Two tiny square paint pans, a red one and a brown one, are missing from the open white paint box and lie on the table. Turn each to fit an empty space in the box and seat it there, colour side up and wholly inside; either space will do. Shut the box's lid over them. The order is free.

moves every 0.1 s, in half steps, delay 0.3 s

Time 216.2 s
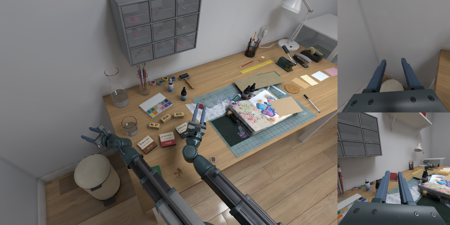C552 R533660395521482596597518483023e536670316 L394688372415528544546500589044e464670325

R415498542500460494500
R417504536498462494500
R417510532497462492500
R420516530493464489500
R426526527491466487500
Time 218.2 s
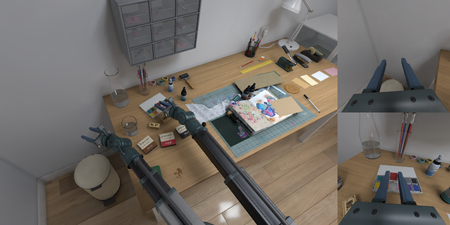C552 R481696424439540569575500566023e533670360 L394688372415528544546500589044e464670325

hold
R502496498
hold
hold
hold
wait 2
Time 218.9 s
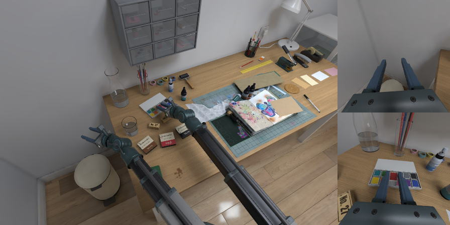C552 R482699424441545567575500566023e533670361 L394688372415528544546500589044e464670325

R498494498
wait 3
R496508496496500496500
R494520496491498491500
R494524496489498491500
R498522498491500491500
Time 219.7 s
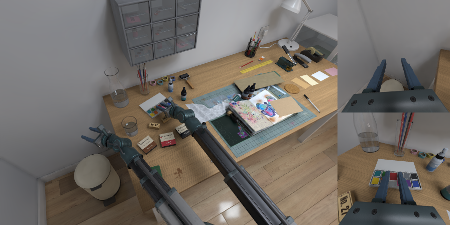C552 R482699424441546567575500566023e532670361 L394688372415528544546500589044e464670325

R500516498492500493500
R500512498494500496510
R502506498496500498506
hold
hold
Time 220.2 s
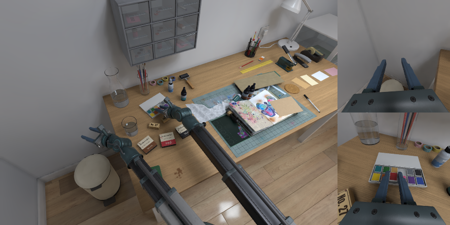C552 R481705424445555562575500567023e529670364 L394688372415528544546500589044e464670325

R500496498
hold
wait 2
R500480498508500507500
R498462496513498511500
R497444484521498520500
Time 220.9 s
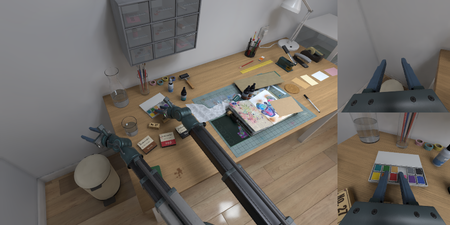C552 R481706424445556562575500567029e529670364 L394688372415528544546500589044e464670325

R494428468526498524515
R496418448528500526500
R499414436528502528500
R509414428528506528500
R521416429528510526500
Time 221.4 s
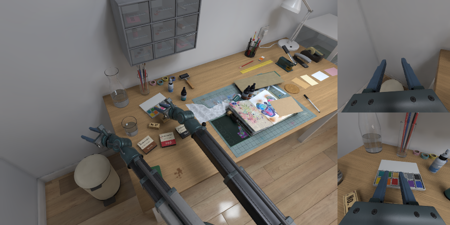C552 R480694419437537568574500568029e533670353 L394688372415528544546500589044e464670325

R532432442523512520500
R536448452517514515500
R537458459513514515500
R533464462509512513500
R528474472507510509500
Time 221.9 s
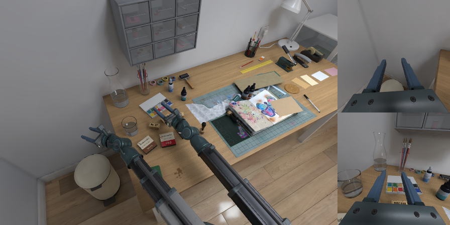C552 R485675403438508578579502562044e538670332 L394688372415527544546500589044e464670325

R524484480504508504500
R521490483502508504500
R521490483502510504500
R521490483502510504500
R523488482504508502500
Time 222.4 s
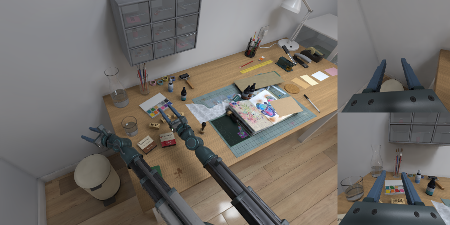C552 R492669396446498584584505555044e542670322 L394688372415528544546500589044e464670325

R525488484504508504500
R532488478502512504500
R559492462500520506500
R586498444498530506500
R601510435492534503500
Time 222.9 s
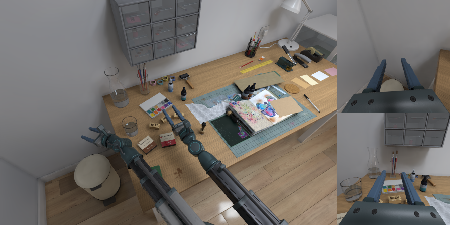C552 R498667392453495588588507547044e543670315 L394688372415528544546500589044e464670325

R597524435488532501500
R597536435482530499500
R591544432480528497500
R585552430476526494500
R579556428475524492500
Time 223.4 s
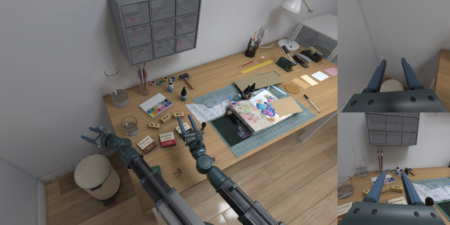C552 R521671377477500597597511523044e552670295 L394688372415528544546500589044e464670325

R576562425471520492500
R570564423469516492500
R564564422469514492500
R553558428471510490500
R538544443476506492500
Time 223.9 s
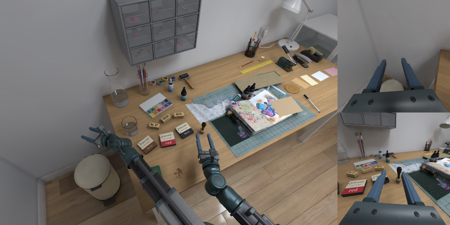C552 R542685358498524597600507500044e561670277 L394688372415528544546500589044e464670325

R523530462484504495500
R511516483
R504504496
hold
hold
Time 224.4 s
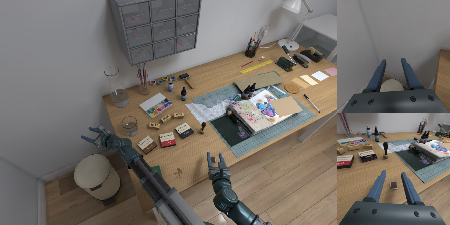C552 R553697343507543590600500492044e566670269 L394688372415528544546500589044e464670325

hold
hold
R502498498500500500500
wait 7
R504512500494500502500
R504526502486498501500
R502536502482498501500
R500538500480498503500
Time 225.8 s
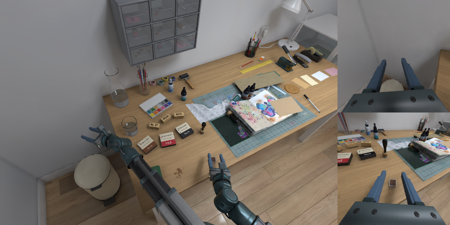C552 R553698344507544590600500492044e566670270 L394688372415528544546500589044e464670325

R500532500482498503500
R502524500486498501500
hold
R502502498
hold
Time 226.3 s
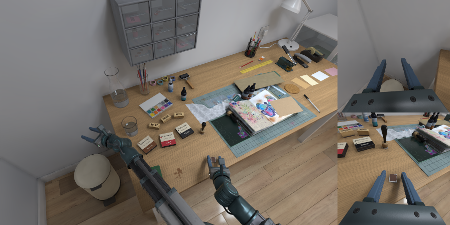C552 R553707344505558581600500494044e567670275 L394688372415528544546500589044e464670325

R500498498500500500476
hold
hold
R502498500
hold
hold
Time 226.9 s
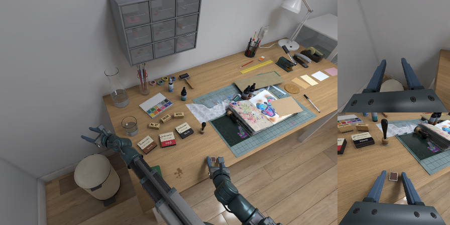C552 R553708344505560580600500494033e566670275 L394688372415528544546500589044e464670325

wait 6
R502486502508502501504
R504470502516502499500
R500454504524500498500
R493444510528498500500
R477438534532496504500
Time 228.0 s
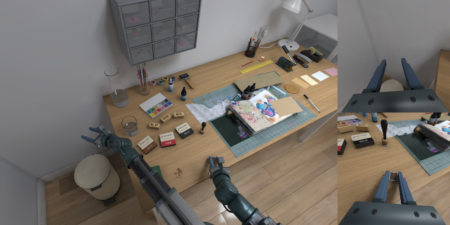C552 R553706345505557582600500493023e566670274 L394688372415528544546500589044e464670325

R462434559532494506500
R450434575531492508500
R444434576531490508500
R441436574529486508500
R437438572527484508500
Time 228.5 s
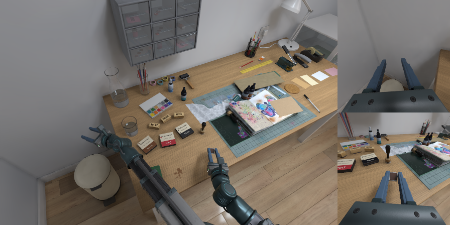C552 R547692354502534594600504497023e562670278 L394688372415528544546500589044e464670325

R433442569525482508500
R429444567524480506500
R423450565522478506500
R421456562520476503500
R417462562516472501500
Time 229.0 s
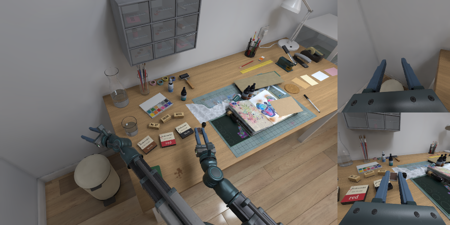C552 R528676375485508599598510514023e554670294 L394688372415528544546500589044e464670325

R415470562514472501500
R413482562508470499500
R413492562504468494500
R417506564501468492500
R421518562497472490500
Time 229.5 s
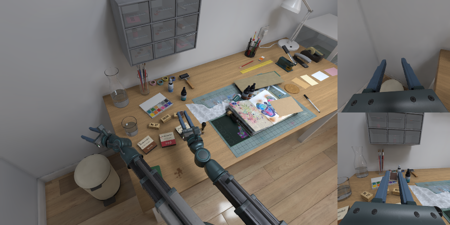C552 R508668390465496593593509536023e545670314 L394688372415528544546500589044e464670325

R438524552493478489500
R457526541493482489500
R469526536491486489500 L502494498
R467534542489488487500
R468548556483486483500
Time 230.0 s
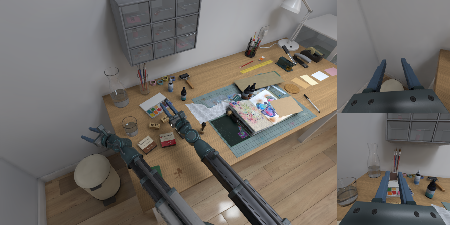C552 R488672406442502582582503558023e539670336 L394688372415528544546500589044e464670325

R473560564479488480500
R483566567476490478500
R494566562476494478500
R506562559478498478500
R511548547481502483500
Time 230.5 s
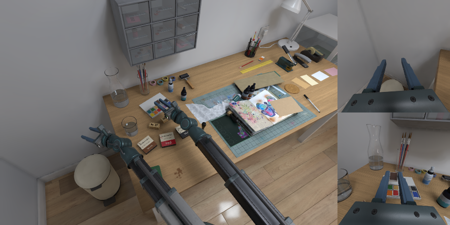C552 R480685420435522573575501567023e534670356 L394688372415527544546500589044e464670325

R510534533487502487500
R507518517493502491500
hold
hold
hold
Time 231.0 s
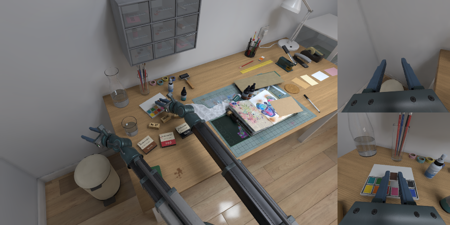C552 R481698433440544566574500567023e532670370 L394688372415527544546500589044e464670325

hold
hold
hold
R502496500
hold
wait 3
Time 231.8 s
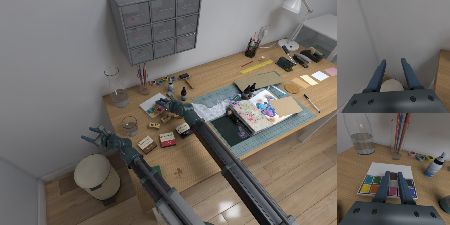C552 R481699433440545566574500567023e532670370 L394688372415527544546500589044e464670325

hold
R500494496
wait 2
R500496498
hold
R500498498
R502508500496500496500
R502520500490500493500
R502522500489500491500
R502520500491500491500
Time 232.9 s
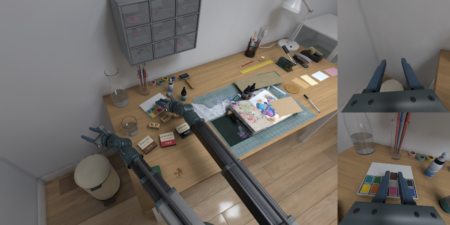C552 R481700433441546566574500567023e531670370 L394688372415527544546500589044e464670325

R502516500492500493500
R502512498494500496510
R502504498498500496506
R500498498500500498500
R500496498
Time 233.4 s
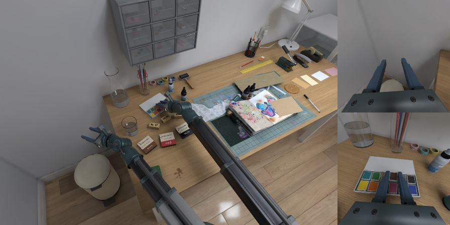C552 R481706434444556562574500567023e529670374 L394688372415527544546500589044e464670325

hold
hold
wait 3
R500480498506500506500 L502480504504500506500
R502466496511500511500 L505462514507500515500
R525460494515500513500 L514444529511502521500
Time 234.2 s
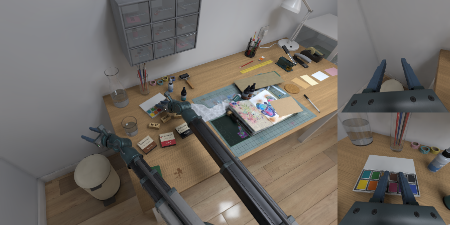C552 R481706434444556562574500567029e529670374 L394688372414527544546500589044e464670325

R547462491513500511515 L527434542514504525500
R555476490508502507500 L544432557516510525500
R543488491 L557436570514516523500
R523494494 L565448577511518519500
L572462579509518515500
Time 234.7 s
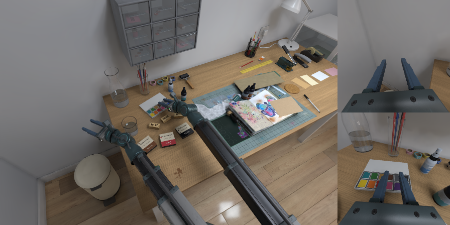C552 R489699432441545567575500566033e538670369 L400675381413507549549500587044e469670330

R502496498500500500500 L579476576505516508500
L583490574502516502500
L583508568496514496500
L582526562493510489500
L576546552485508483500
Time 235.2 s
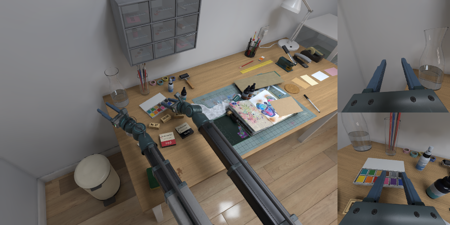C552 R492698432441544567575500566044e541670368 L419668402421496562562500579044e481670341

L569564541480508476500
L564572531476508474500
L560572524476510474500
L557566520478512476500
L551556514479512480500
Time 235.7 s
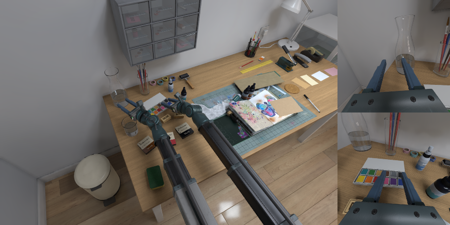C552 R492699432441545567575500566044e541670368 L438682415427517566567500574044e493670350

L545544511483510485500
L534530506489510487500
L520516503
hold
hold
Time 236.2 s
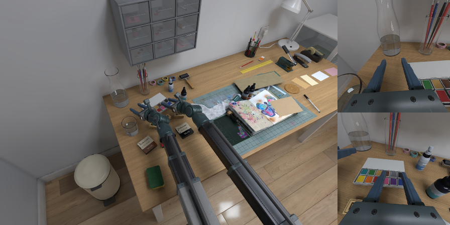C552 R492699432441545567575500566044e541670368 L451695420438540568574500567044e497670352

hold
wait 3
R502510500494500496500 L500496498500500500460
R502524500491500491500 L500496498500500500460
R500530502487500489500 L500496498500500500460
R500530500487500489500 L500494496500500500461
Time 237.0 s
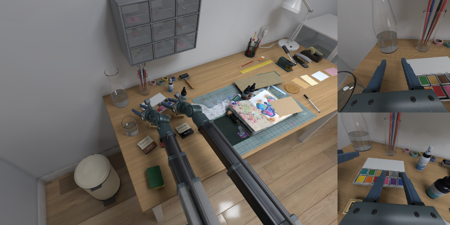C552 R492699432441545567575500566044e541670368 L452696420440541568575500566044e497670353

R504524496489500489500
R507514492492500493500 L502494498
R505508492496500496500
L500498500500500500500
L500500500
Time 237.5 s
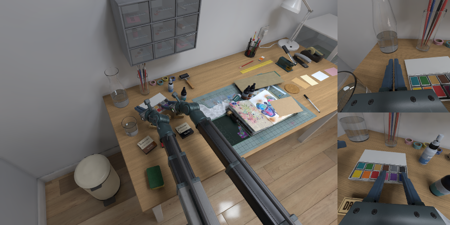C552 R492706432445557562575500566044e538670372 L451696419440541568575500566000e497670352

hold
hold
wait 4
L493514518494500496500
L487532537487498489500
L484546555483500485500
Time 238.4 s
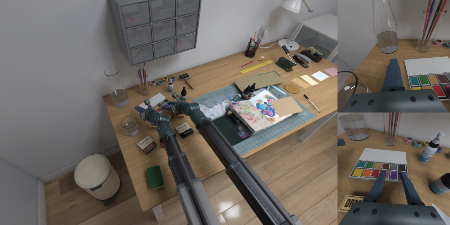C552 R492706431446557562575500566044e538670371 L452696419440541568575500566000e497670352

L490550557479502482500
L497542542483502485500
L507528521489500489500
L511514509494500494500
L511504509
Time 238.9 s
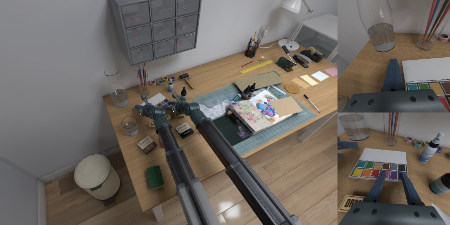C552 R492706431446557562575500566044e538670371 L449705431445556562575500566000e491670369

L508494505502500502500
L506488502504500504500
L506482502508500507500
L506476500509502509500
L508472499511502509500
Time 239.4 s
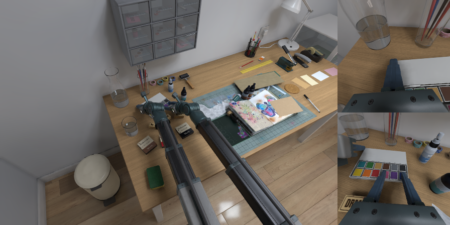C552 R492706431446557562575500566044e538670371 L450708433447559560575500566000e492670371

L512470495513500511500
L517468491513500511500
L519468489513502511500
L523468486511502509500
L525472484511500509500
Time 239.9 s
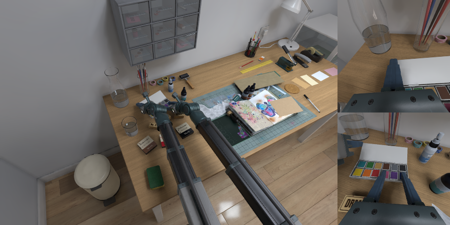C552 R492706431446557562575500566044e539671371 L451701432442549565575500567000e496671366

L528476480510500507500
L530480480508502505500
L530484478506502504500
L530490476
L530496474
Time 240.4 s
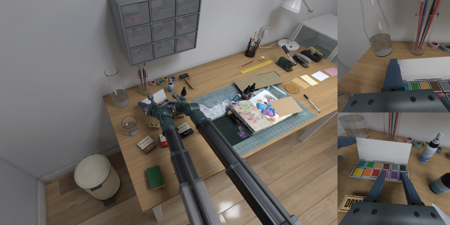C552 R492706431446557562575500566044e539671371 L456695427438539569574500567000e502671358

L530500474
L530504476498502498500
L528510478496502496500
L526514480494502494500
L523516482492502493500
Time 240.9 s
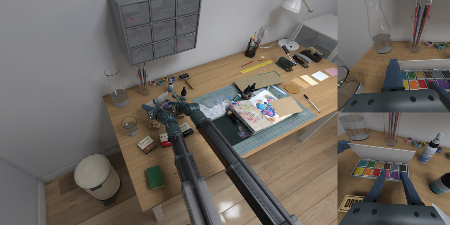C552 R492706431445557562575500566044e539671371 L462694420438537569575500567000e508671351

L515514485494502494500
L503510486496502496500
L491504483
L483502483498500500500
R500506500 L489500489
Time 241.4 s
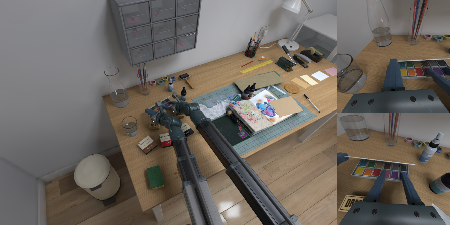C552 R492706431445557562575500566044e539670371 L467698414441543568575500566000e509670347

L496498496
hold
hold
hold
hold
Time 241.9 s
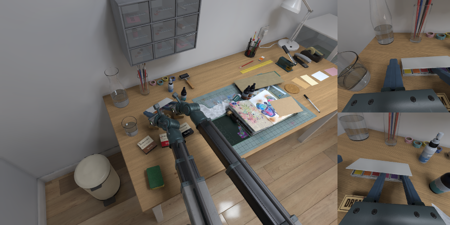C552 R492706431445557562575500566044e539671371 L464698412441544568575500566000e508671345

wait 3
R498498502500498500500 L503486492504498504500
R498490502504498502500 L503472482509498509500
R507486492504500502500 L508458471515498513500
R518486479504500502500 L513448463517498515540
R524488474 L519444463519500515540
R522488474504500502500 L518448467517502515540
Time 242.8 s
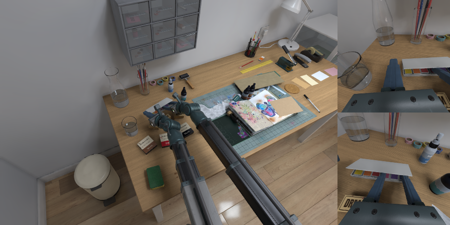C552 R492705432444555562575500567044e540671370 L464695409438539569575500567000e510671340

R518474475509500509500 L516456473515502513540
R516456477515498515500 L514466479511502509540
R522440476521498520500 L509480489506500504531
R530430472524498522500 L504490496502500502500
R540428469526500522500
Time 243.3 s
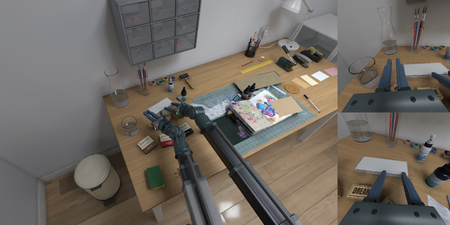C552 R497701426442549565575500567044e546670362 L468684401435521573575500566026e515670330

R548432471525500520500 L500496498
R542446477519502515500
R531462484513502511500
R517478491
hold
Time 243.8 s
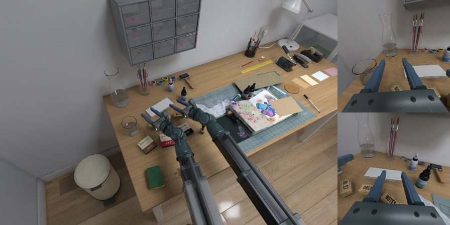C552 R507685419435524572574500567044e559670350 L469682401435519574575500566050e515670329

hold
hold
hold
hold
hold
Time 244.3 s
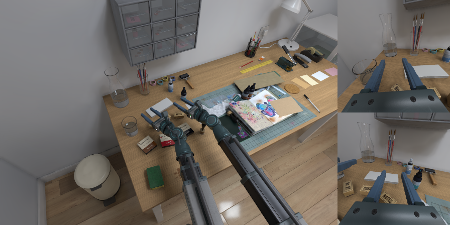C552 R510682418435518573575500567044e561670349 L469682401435519574575500566050e515670329

hold
hold
hold
hold
hold
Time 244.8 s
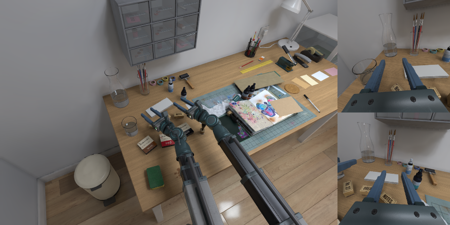C552 R510682418435518573575500567044e561670349 L469682401435519574575500566050e515670329

hold
hold
hold
hold
hold
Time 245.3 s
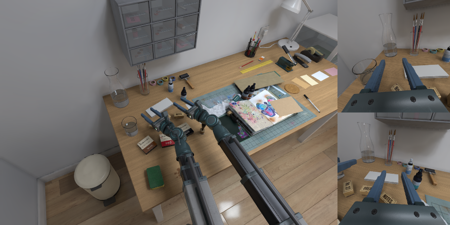C552 R510682418435518573575500567044e561670349 L469682401435519574575500566050e515670329

done
